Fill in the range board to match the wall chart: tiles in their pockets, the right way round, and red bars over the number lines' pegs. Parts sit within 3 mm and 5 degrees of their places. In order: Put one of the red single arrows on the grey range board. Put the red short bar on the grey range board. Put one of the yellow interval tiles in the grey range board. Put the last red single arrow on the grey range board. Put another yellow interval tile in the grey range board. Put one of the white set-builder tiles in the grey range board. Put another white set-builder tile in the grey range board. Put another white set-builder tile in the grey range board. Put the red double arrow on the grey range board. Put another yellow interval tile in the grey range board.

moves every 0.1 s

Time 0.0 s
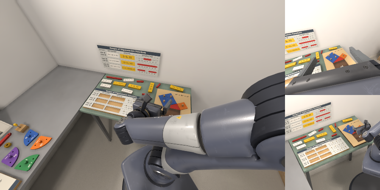C549 R521608335553528580585480451110e548534265

hold
B503503500
B512512500
R499500501 B523524500
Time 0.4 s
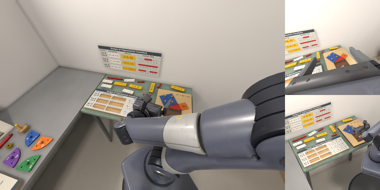C549 R521608335553528580585480451110e548534265

B532533501
B537538501
B537538501
B534535500
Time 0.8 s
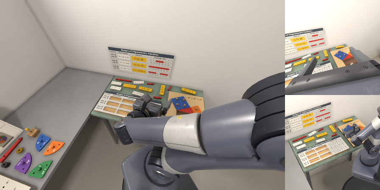C549 R521608335553528580585479451110e548534265

B526527500
B515516500
hold
hold
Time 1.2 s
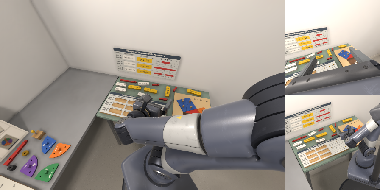C549 R522608335553528580585479451110e548534265

hold
hold
hold
hold
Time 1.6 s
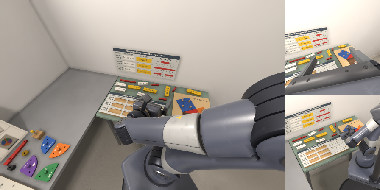C549 R521608335553528580585479451110e548534265

hold
R506509508494506504460
R511518515488512508460
R515525521485517512460
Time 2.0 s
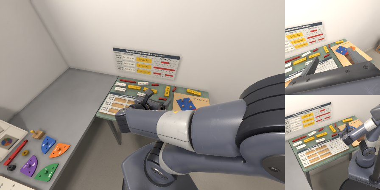C549 R525613339559542569580480443092e543533263

R517529524483520515460
R517531526482522518460
R517533528483523521460
R517534530485523523460
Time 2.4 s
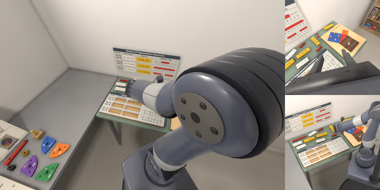C549 R532627351560572533563483424056e527530271

R516534531486524524466
R515533531488525526500
R514532532490525527500
R514531533493524527500
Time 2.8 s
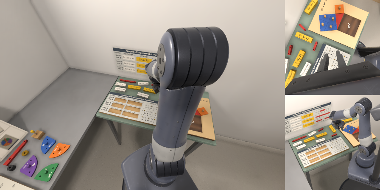C549 R539641364533594501537488408027e522533295

R513531534495524527500
R512530535498524528500
R511529535501524528500
R511528536503524527500
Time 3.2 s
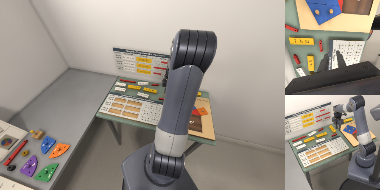C549 R544655380490599494505494400027e533542317

R512527537505524527500
R510522532506520523500
R508516524506515516500
R503508514504509509500
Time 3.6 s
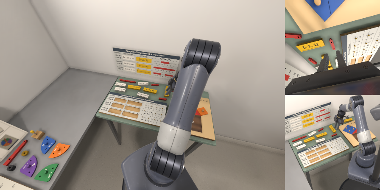C549 R548664393461592508479500402027e547553330

R500502505
R499500500
hold
R500499499500500500500
hold
R499503498
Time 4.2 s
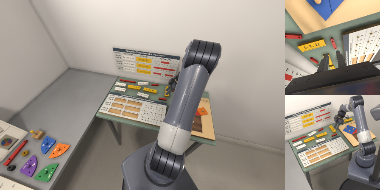C549 R548664393459591509478500402027e548554330

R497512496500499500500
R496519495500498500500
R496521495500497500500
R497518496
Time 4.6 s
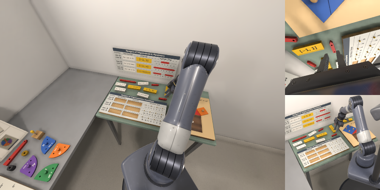C549 R547671392459591508481500402027e549557333

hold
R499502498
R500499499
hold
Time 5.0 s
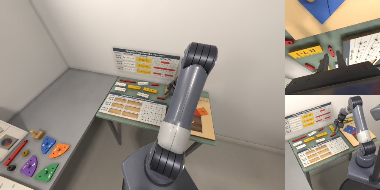C549 R547674391459591508481500402027e549558334

hold
hold
R498500500
R492499506501499500500
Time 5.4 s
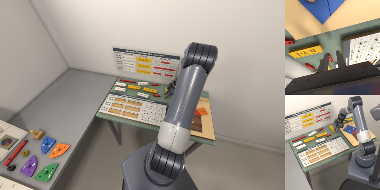C549 R546674392459591508481500402027e549558334

R484499513
R478502519500499500500
R476505521500499500500
R480511514
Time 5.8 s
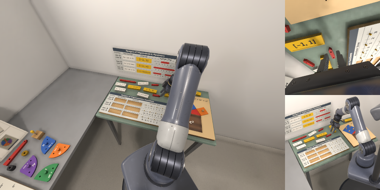C549 R538675399459591507483500401027e545560339

R488515505
R493517501
R494514500
R496508500
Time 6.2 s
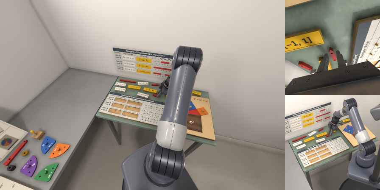C549 R534682401459591508483500401027e543564343

hold
hold
R501499499500500500473
hold
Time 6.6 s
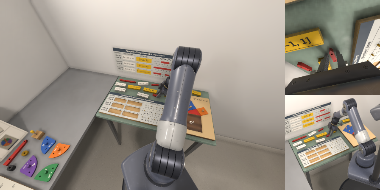C549 R533682401459591508483501401021e543565343

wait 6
R500499499
hold
hold
R500486499
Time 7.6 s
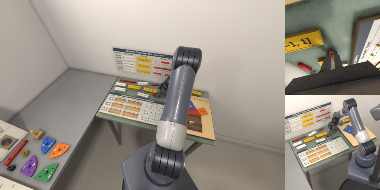C549 R534682401459591508483501401013e543565343

R500471498
R500458494
R499455486
R499466468500501500500
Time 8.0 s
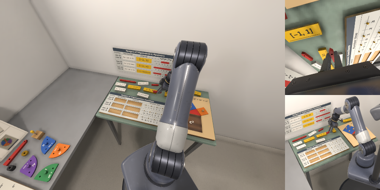C549 R533666398459591508483501402013e541555334

R498484452500502500500
R498495445500502500500
R498499443500502500500
R498500444499502500500
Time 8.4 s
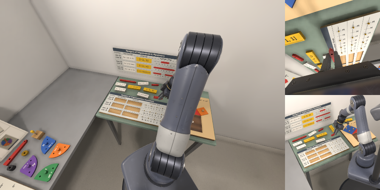C549 R533662376460591510479502402013e539544319

R498500444499502500500
R499500445499502500500
R498502446499502500500
R498511453
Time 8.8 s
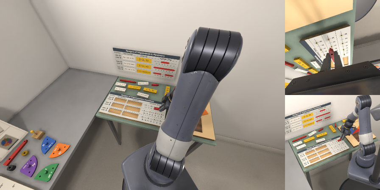C549 R532663352460591511476501403013e538537306

R499521464500501500500
R500526480
R500525493
R500515499499500499500
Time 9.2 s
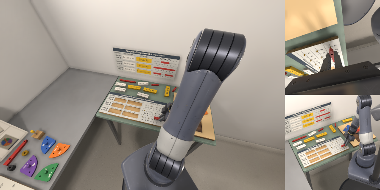C549 R531671342459591511475501403013e543540311

R500505500
hold
hold
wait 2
R500499501
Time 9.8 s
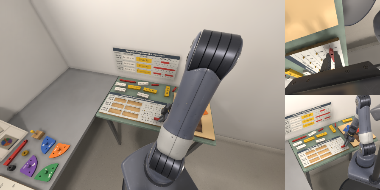C549 R531674342460591511475501403013e543541312

hold
R500500501
hold
hold
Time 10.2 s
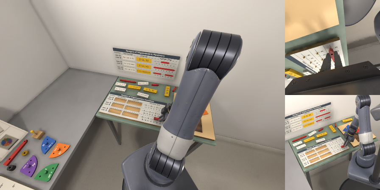C549 R531674342460591511475501403013e543541312

R499502500
R499504500
R499505500501500501500
R500505500
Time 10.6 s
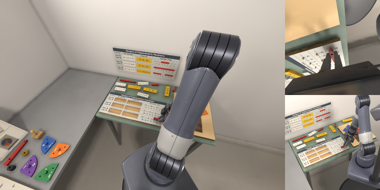C549 R531676343459591512475501403013e544542314

R500505500500500500500
R500505500
R500504499
hold
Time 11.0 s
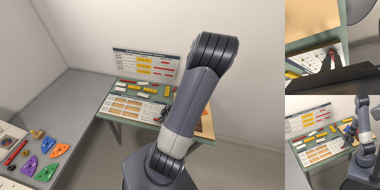C549 R531677343460591511475501403013e545543316

hold
R500501499500500500510
hold
hold
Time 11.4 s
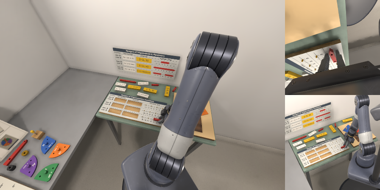C549 R531678342460591512475501403023e545543316

hold
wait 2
R500486500
R501472503500501500500
R505465513500509500500
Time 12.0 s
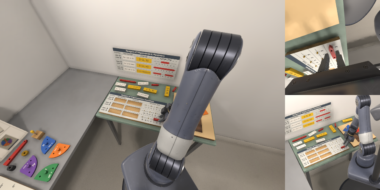C549 R531672343460591512474501403023e542539310

R511465526500519500504
R518478538500528500500
R522493546500535500500
R524500549501538501500
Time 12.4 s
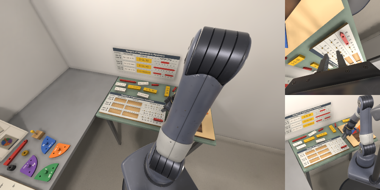C549 R538662358467591526440501420027e539536304

R526500550501539500500
R525500547501536500500
R523500543501534500500
R521499539501531500500
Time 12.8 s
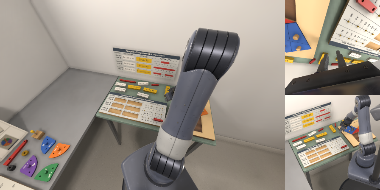C549 R549662378485591540407501463027e539539311

R518499534501527500500
R516500529501524500500
R514500526501522500500
R513499523501520500500
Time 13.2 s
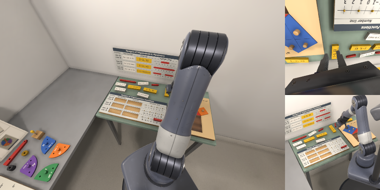C549 R556662392501590543400501499027e539543318

R513499522501519500500
R512500522500518500500
R512500523500519500500
R513500523501520500500
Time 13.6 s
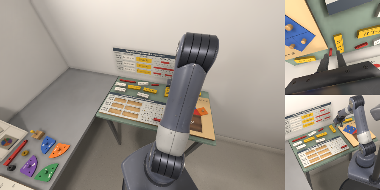C549 R561662400511590541403501524027e539546324

R515502525501522500500
R517510527500522500500
R517520527500519500500
R513524520501513500500
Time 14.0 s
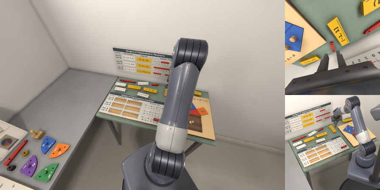C549 R569667413525590535417502556027e540555334

R508522511
R504513504
hold
hold
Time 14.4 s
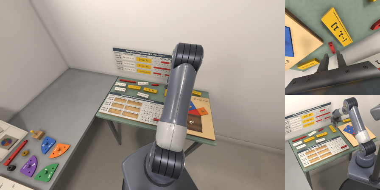C549 R571673417527590535420501559027e541560339

hold
hold
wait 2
R499499498
hold
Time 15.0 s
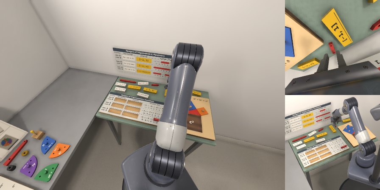C549 R571673416527590535420501559027e541560339

hold
hold
R502505502
R503511504
R503514504500500501500
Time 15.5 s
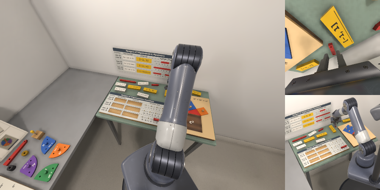C549 R572676417527590535420501559027e542561341

R502514504
R502513504
R502511503
R501505501
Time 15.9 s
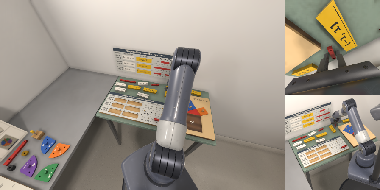C549 R573682419526590535420500559027e543566344

hold
R500500499
R500499500500500500473
hold
R500499499
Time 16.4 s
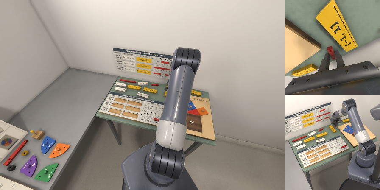C549 R573682419526590535420501559017e543566344

hold
hold
hold
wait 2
R500487499
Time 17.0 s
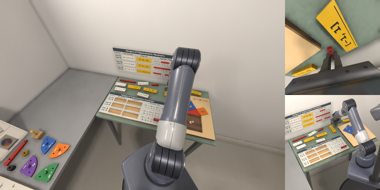C549 R573682419526590535420501559013e543566344

R500473499
R500459499
R498453498500499500500
R492456493500491500500
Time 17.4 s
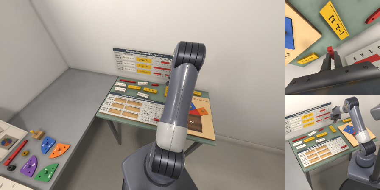C549 R572664418525590536418500557013e541558337

R484466486500482500500
R481481481500477500500
R480493480500476500500
R480498481500476499500
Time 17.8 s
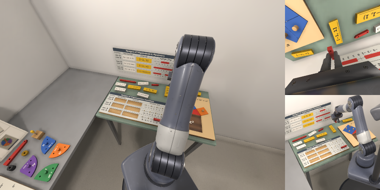C549 R564657411512590542404501527013e539548327

R480500482500477499500
R480500481500477500500
R480499481500477500500
R479500479500476500500
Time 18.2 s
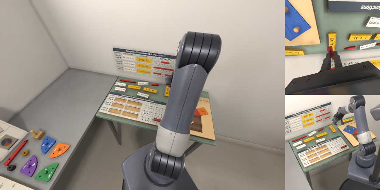C549 R554657403497590544400501492013e539544321

R478500478500474500500
R475500475499471500500
R472500472499468500500
R470500470500466500500
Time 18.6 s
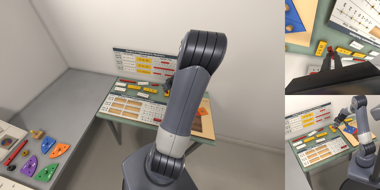C549 R543657392479590538413501450013e538542316

R470500469500464500500
R469500467500463500500
R469501467500464500500
R471507468499465500500
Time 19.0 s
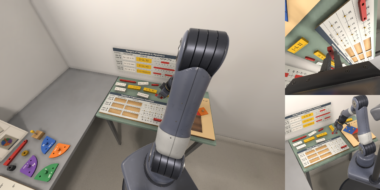C549 R530658378462590522452501412013e536540313

R476515472499469500500
R484525482499480500500
R493531491500490500500
R498529497
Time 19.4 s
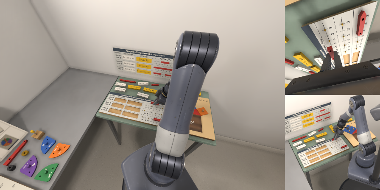C549 R524669371458590511477501403013e537544320

R500523499
R501513499
R501505500
R500500500
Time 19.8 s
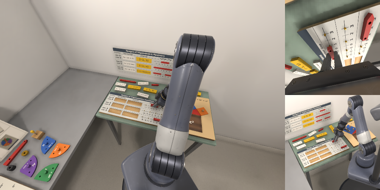C549 R524674371458590511476501403013e538547325

hold
hold
R500501499
R500503500
R500504500
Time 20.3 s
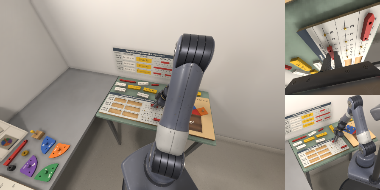C549 R524675371458590511476501403013e538548326

R500504500
R500505499
R500505499500501500500
R500503500
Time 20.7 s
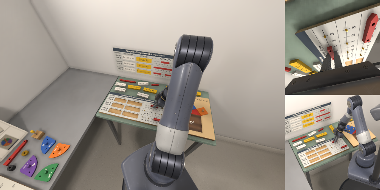C549 R524677371458590511476501403013e539549327

R500501500
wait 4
R500501500
hold
hold
R500501500500500500510
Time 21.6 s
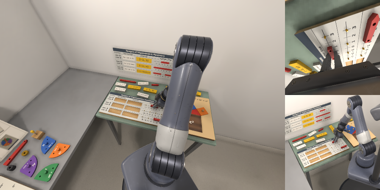C549 R524677371458590511476501403013e539549328

hold
hold
R500500499
hold
